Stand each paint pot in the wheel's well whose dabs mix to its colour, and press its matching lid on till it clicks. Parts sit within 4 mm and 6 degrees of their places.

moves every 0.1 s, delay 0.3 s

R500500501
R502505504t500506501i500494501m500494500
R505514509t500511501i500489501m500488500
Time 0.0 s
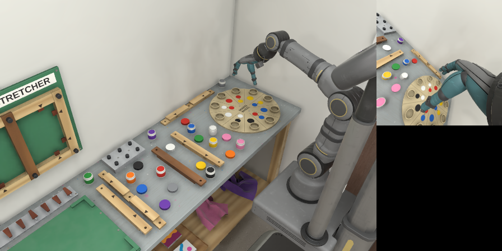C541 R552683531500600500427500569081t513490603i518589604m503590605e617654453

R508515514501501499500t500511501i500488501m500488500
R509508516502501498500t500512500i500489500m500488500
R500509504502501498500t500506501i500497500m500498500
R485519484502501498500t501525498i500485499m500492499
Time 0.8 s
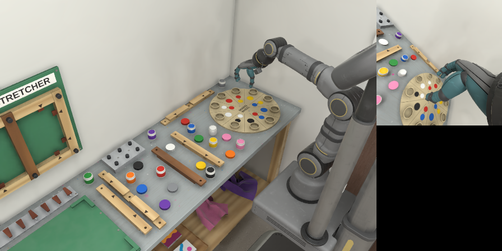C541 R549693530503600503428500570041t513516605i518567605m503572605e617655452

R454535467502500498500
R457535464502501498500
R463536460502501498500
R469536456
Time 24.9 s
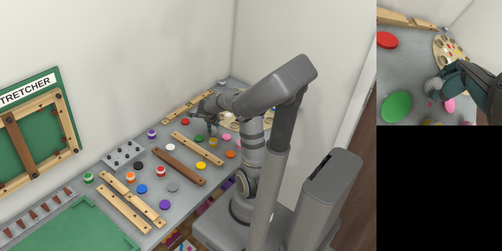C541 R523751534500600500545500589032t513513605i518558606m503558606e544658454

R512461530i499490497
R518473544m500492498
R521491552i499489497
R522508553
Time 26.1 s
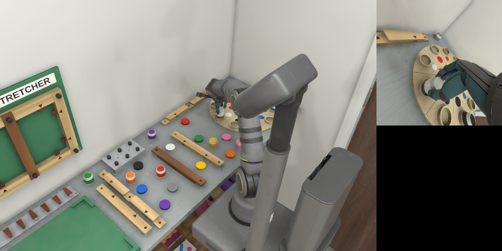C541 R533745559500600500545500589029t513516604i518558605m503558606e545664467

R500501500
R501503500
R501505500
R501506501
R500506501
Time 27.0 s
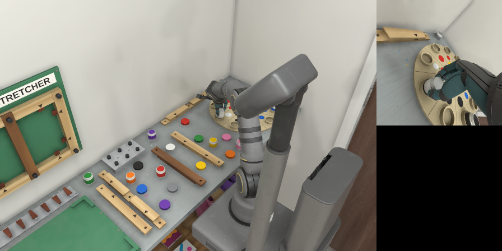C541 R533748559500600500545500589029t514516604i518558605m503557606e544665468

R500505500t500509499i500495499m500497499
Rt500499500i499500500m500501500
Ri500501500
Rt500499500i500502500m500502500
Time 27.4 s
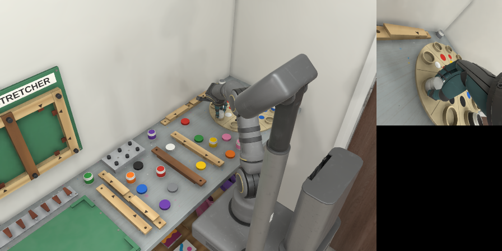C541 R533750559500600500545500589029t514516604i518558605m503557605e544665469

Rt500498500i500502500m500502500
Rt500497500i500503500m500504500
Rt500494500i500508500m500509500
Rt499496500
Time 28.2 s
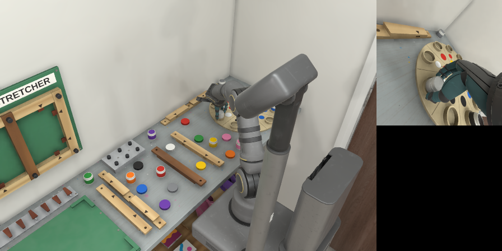C541 R533751559500600500545500589046t513509604i518568605m503568606e544665469

R494476498500498500500t500498500i500502500m500502500
R479468492500497500500i500503500
R463469486500496500500e499491485
R448477480500495500500
R442486477500494500500
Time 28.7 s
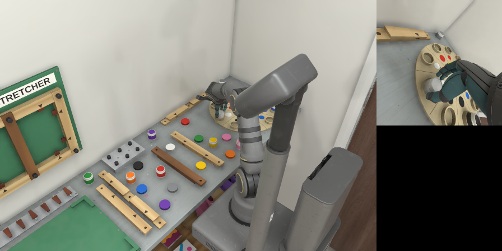C541 R532746559500600500544500590047t513509604i518569605m503569606e544663466

R438494476499494500500
R438498476499494500500
R437500476500495500500
R438500476500495500500
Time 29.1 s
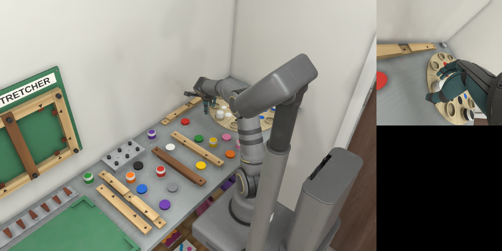C541 R514738551500600500538500593050t513508604i518571605m503570606e541662462

R438500475500495500500
R438500476500494500500
R438500476500494500500
R438500476500494501500
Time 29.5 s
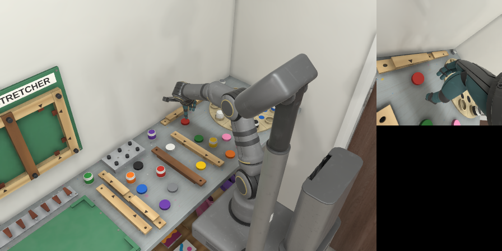C541 R491738542500600500532500595050t513508604i518571605m503570606e534664462

R439503476500495501500e475517507
R444508478500495501500
R460516485500496500500
R478521492
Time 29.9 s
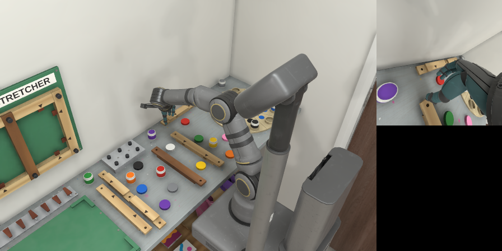C541 R469738532500600500525500597050t513508604i518571605m503570606e525668463

R492517497
hold
hold
hold
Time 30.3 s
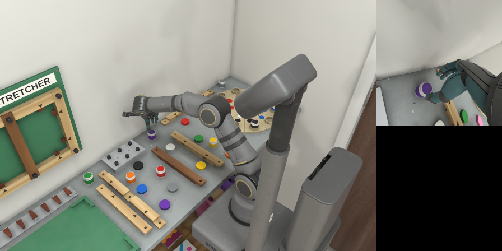C541 R456744526501600500521500598050t513508604i518571605m503570606e519674465

hold
hold
hold
R501499501
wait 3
R501506499
R501512499
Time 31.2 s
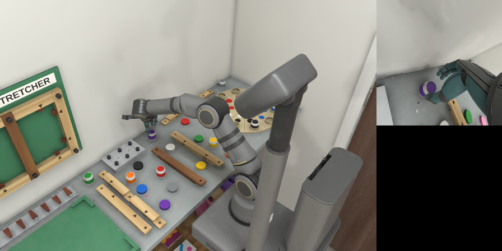C541 R456745526500600500521500598050t513508604i518571605m503570606e519674465

R501517499
R501517500t500503500i500497500m501497500
R501513500t500506500i500495500m501495500
R501508500i500495500m500495500
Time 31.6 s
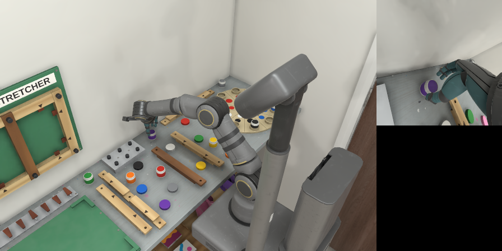C541 R456748526500600500521500598050t513508604i518571605m503570606e518674465

Rt500505500i500495500m500494500
Rt500504500i500495500m500494500
Rt500504500i500495500m500494500
R500500500t500504500i500495500m500494500
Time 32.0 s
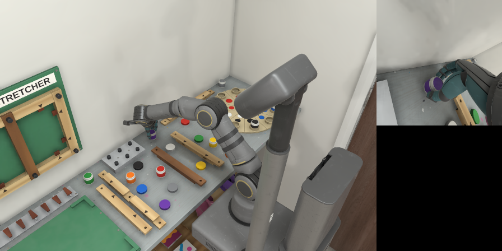C541 R456752526500600500521500598039t513513605i518566605m503565606e517675465

Rt500504500i500495500m500494500
R500498500t500501500i500499500m500499499
R502488501t500508498i500497499m500498498
R505476502500502500500t501515497i500493498m500496498
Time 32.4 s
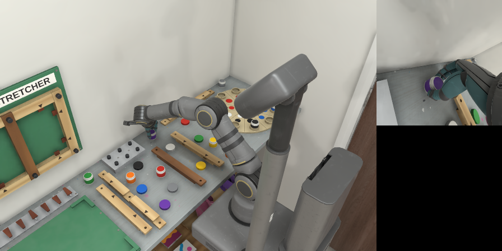C541 R456752526500600500521500598032t513515605i518560605m503559606e517675465

R518466504500505500500t501519495i500490497m500494498
R533462506500507500500t501517496m500493498
R548468508500508500500t501517496i499489498m500492498
R558477510500509500500
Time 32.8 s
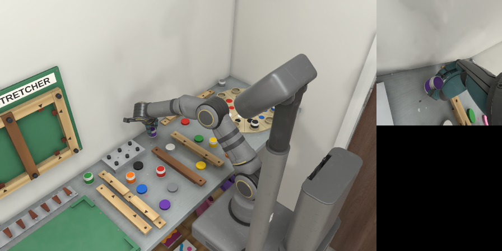C541 R458745526500600500523500597030t513517604i518560605m503559605e520672464

R562488511499509500500
R564494512499509500500
R564498512500509500500
R565499512500509499500
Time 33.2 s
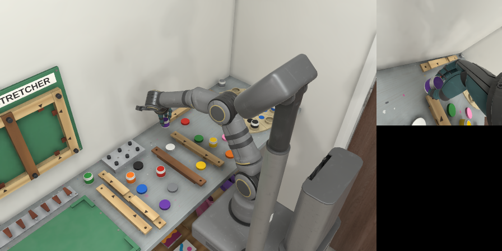C541 R477736530500600500533500594029t513517604i518560605m503559605e530664460

R565499511500509499500
R565500511499509499500
R564500511500509500500
R564500512500509500500
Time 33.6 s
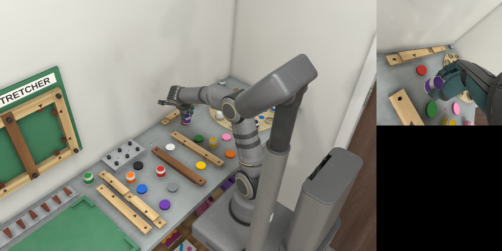C541 R500735535500600500543500590029t513517604i518560605m503559605e539659455

R564499512500509500500
R564499512500509500500
R564499511500509499500
R564500511500509499500
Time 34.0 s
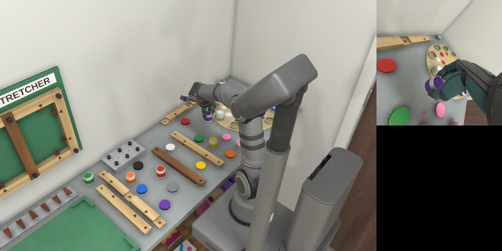C541 R523735540500600500553500585029t513517604i518560605m503559605e545657452

R564500511500509499500
R564500512500509500500
R564500512500508500500
R564500511500508500500
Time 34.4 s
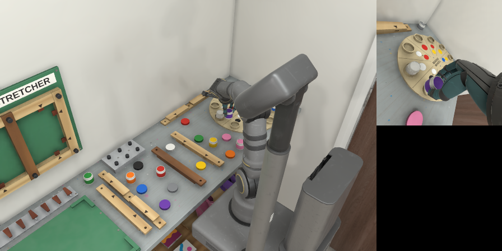C541 R546735544500600500562500578029t513517604i518560605m503559605e549657452

R564500511500509500500t500517496m501493498
R563502511500509499500e514507517
R561508511500510499500
R556516510500509499500
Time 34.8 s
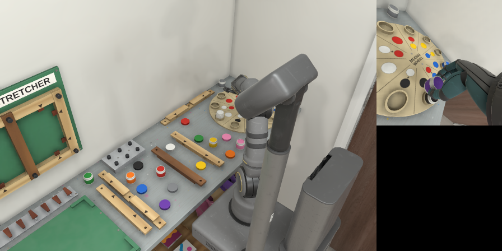C541 R570736549499600499570501571029t513517604i518560605m503559605e552658456

R537523507500506500500
R517525503501503500500
R504518501
R499509500
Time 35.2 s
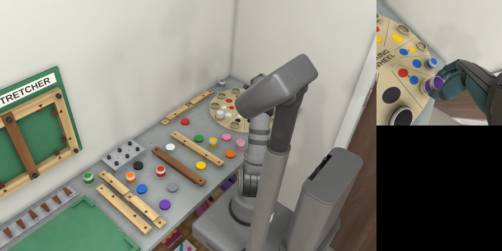C541 R589740553500600499577501563029t513517604i518560605m503559606e556662464

hold
hold
hold
hold
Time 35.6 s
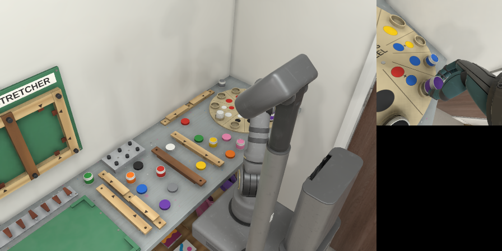C541 R590745553500600500578500562029t513517604i518560605m503559606e556663467

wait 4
R499501500
R498503500
R498505500
R499505500
R499506500
R499506500
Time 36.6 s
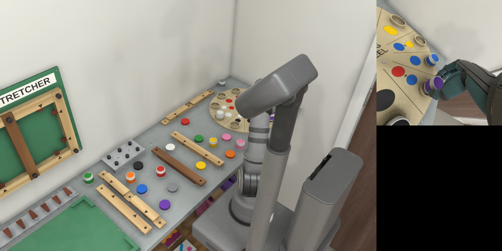C541 R590746553500600500578500563029t513517604i518560605m503559606e556663467

R499507500
R500506500
R500505500t500508499i500495499m500497499
Rt500499500i500501500m500501500
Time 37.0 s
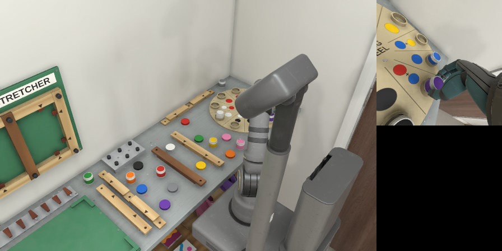C541 R590748553500600500578500563029t513517604i518560605m503559606e556664468

hold
Rt500499500i500502500m500502500
Rt500498500i500502500m500502500
Rt500497500i500503500m500503500
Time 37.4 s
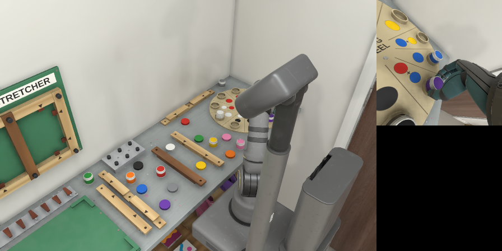C541 R590750553500600500578500562032t513516605i518561605m503560606e556664468

Rt500494500i500506500m500507500
Rt500496500
Rt500498500
hold
hold
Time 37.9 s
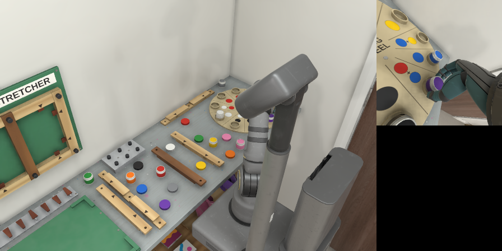C541 R590750553500600500578500563043t513511605i518566605m503566606e556664468

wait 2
R498489499499500500500
R495478496499500499500t500498500i500502500m500502500
R484470486498500498500i500503500m500503500
R473470475497500497500t500498500
R463478465496500497500
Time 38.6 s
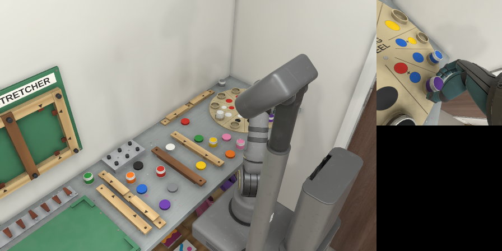C541 R590748553500600499578500562045t513510604i518568605m503568606e556663467

R458487459495500497500
R455495456495500497500
R454498456495501497500
R454500456495501497500
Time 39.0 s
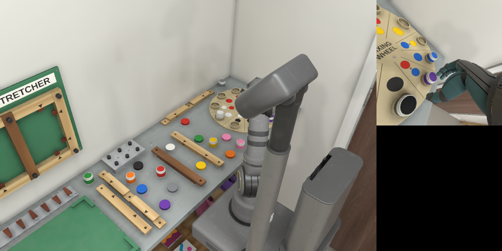C541 R580738543503600496578500563049t513509604i518570605m503571606e553657454

R454501456495500497500
R454504456495500497500
R457509459495500497500
R470517472
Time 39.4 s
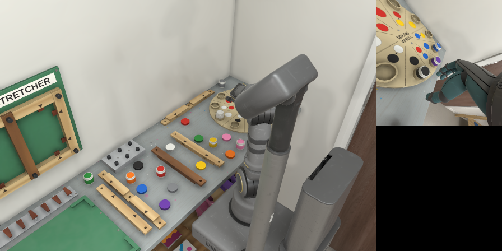C541 R565738527507599491578500562049t513509604i518570605m503571606e552655442

R486522486
R496517496
hold
hold
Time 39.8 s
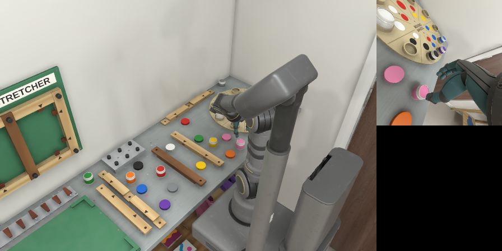C541 R552741513511599487578499562050t513509604i518571605m503571606e551654439

hold
hold
R500507500
R501513500
R501517499
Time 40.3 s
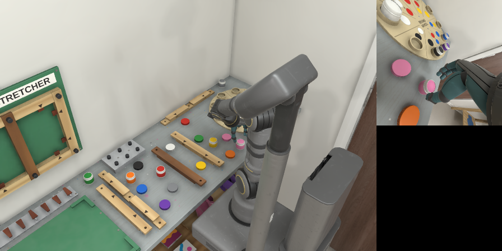C541 R551745513511599487578500562050t513509604i518571605m503571606e551654440

R501517499t500503500i500497500m500497500
R500513499t500506500i500495500m500495500
R500508500m500495500
R500504501t500505500i500495500m500494500
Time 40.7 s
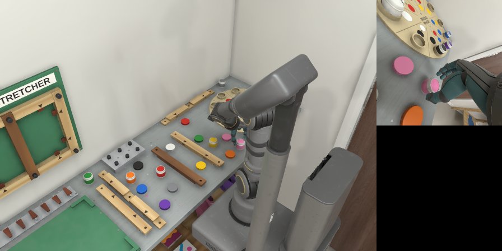C541 R552750512511599486578500562049t513509604i518570605m503570606e550655442

Rt500504500i500495500m500494500
Rt500504500i500495500m500494500
Rt500504500i500495500m500494500
Rt500504500i500495500m500494500
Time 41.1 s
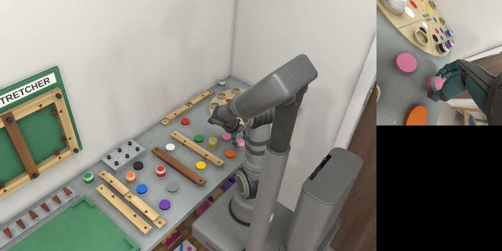C541 R552752512511599486578500562036t513515605i518564605m503563606e549655444

R500498500t500501500i500499500m500498499
R499489501500499500500t500508499i500496499m500497499
R498478504500497500500t501515497i499492498m501496498
R495467516500493500500t501519495i499489497m501494498
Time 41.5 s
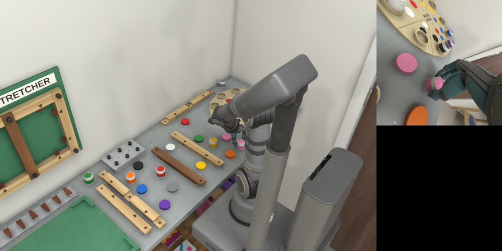C541 R552752512511599487578500562031t513516605i518560606m503559606e549655444

R491463528499490500500
R487468542499488500500t501519495i500488497m500492497
R484477551500487499500
R482487557500487500500
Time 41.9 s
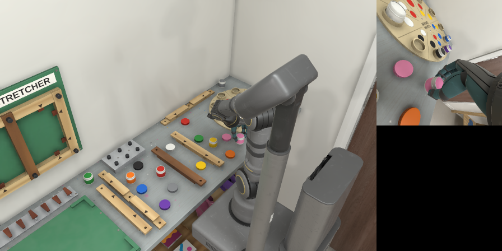C541 R550742517511599487574500568029t513518604i518560605m504559606e551654440

R481494559501487500500
R480498560501487500500e491514543
R480500560501487500500
R481500560500487500500
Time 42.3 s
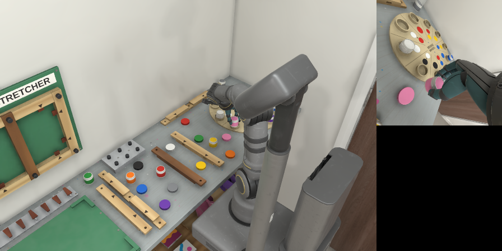C541 R543736536514598488562501579029t513518604i518559605m503559605e547657451

R481501560500486501500
R480501559501486501500
R480503559501486500500
R482510556501486500500
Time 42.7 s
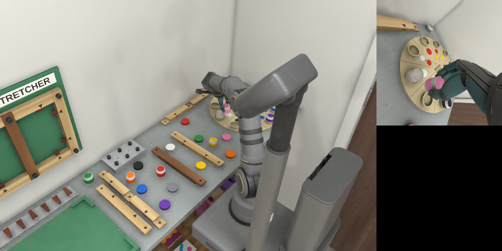C541 R536736557516598490548501588029t513518604i518559605m503559605e544664467

R484519550501487500500
R489525533501491501500
R494526516501495501500
R498518504
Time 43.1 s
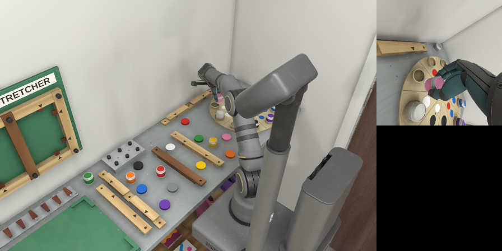C541 R529739577517598493533501594029t513518604i518559605m503559605e541677482

hold
hold
R500500500
hold
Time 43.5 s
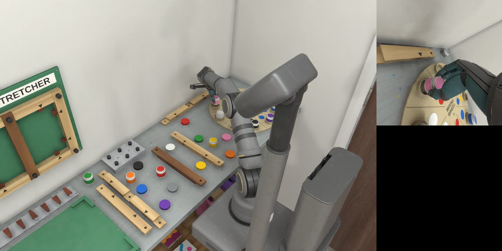C541 R527746581517598494529501596029t513518604i518559605m503559605e540682485

R500500500
R499502499
R499504498
R499505498
R499505499
R499505500
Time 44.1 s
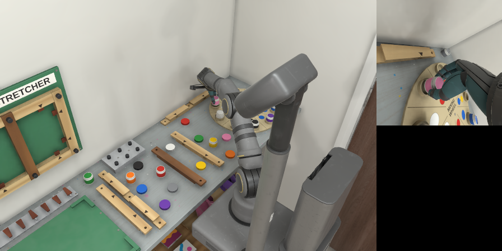C541 R527746581516599495529501596029t513518604i518559605m503559605e540682485

R500506500
R500507500
R500507500t501513497i499492498m500495499
Rt500504500i500498500m500498500
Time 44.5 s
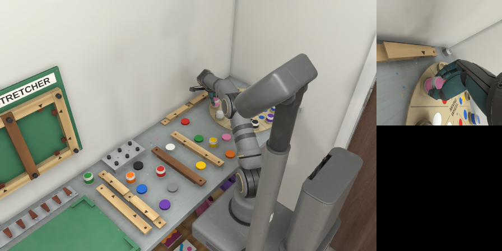C541 R527748581516599495529501596029t513518604i518559605m503559605e539682485

Rt500499500i500501500m500501500
Rt500499500i500501500m500501500
Rt500499500i500502500m500502500
Rt500498500i500503500m500503500
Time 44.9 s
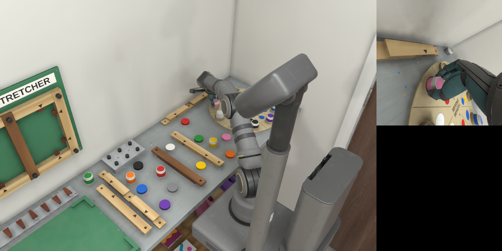C541 R527750581516599495529500596032t513516605i518561605m503560606e539682486

Rt500494500i500506500m500507500
Ri500506500
Rt500496500
Rt500499500
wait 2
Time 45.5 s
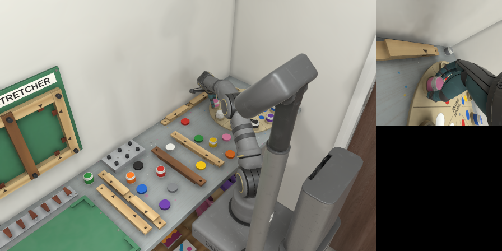C541 R527750581516598495529501596044t512511605i518567605m503567606e539682486

hold
R498487498500499500500
R494475495501497501500t500498500i500503500m501503500
R482468484501495502500
R469469472501493503500
R458478462501492503500e499471472
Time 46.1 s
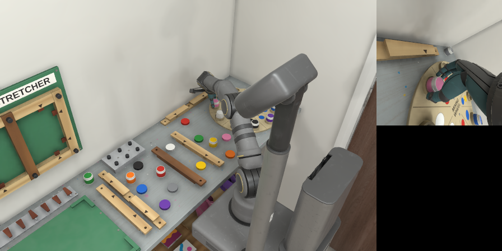C541 R527748580516599495528500596045t512510605i518568605m503568606e540681484

R453487457500492503500
R450495455500492504500
R449498455500491504500
R450499455500491504500
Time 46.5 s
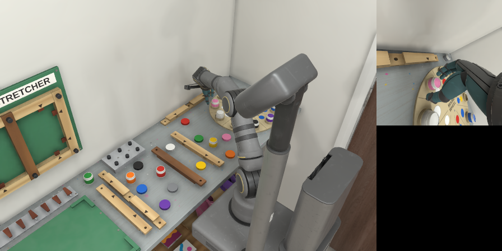C541 R516738570513599498520500598049t512509605i518571605m504571606e539671475

R450500455500492504500
R449500455500492504500
R450500455500492504500
R450499456500491504500
